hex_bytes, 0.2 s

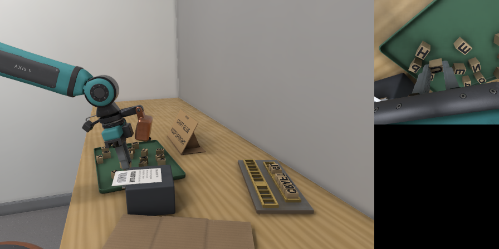R -189 323 746, 22 97 0, -2 0 100, 25. Base. Camera 1191, 0 27 96, 100 2 0

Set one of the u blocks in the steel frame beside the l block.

6F88007497D480673CFFF800800800
